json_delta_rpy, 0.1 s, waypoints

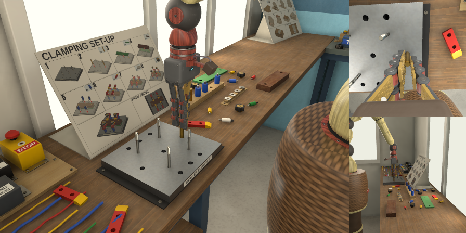R 438 122 81, 0 0 -100, 10 -99 0, 9. Base. Camera 7 630 460, 59 -65 -49, -75 -67 -1

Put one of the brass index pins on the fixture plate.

{"arm": {"position": {"x": 0.0, "y": 0.4, "z": -5.9}, "rotation": {"roll": -0.1, "pitch": -0.1, "yaw": -0.8}, "grip": 0.00}, "base": {"forward": 0.5, "left": -0.4, "turn_left": 0.0}}
